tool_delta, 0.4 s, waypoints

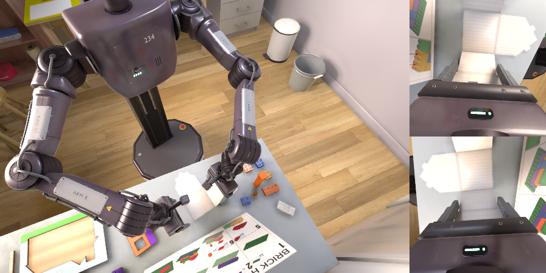R -105 800 128, 26 95 17, 54 0 -84, 91. L 32 799 217, -22 97 -14, -55 0 84, 91. Base. Camera 851, -1 87 50, 100 1 0

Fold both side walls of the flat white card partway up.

R522500497500483499495 L521499496500489500495 B500500500
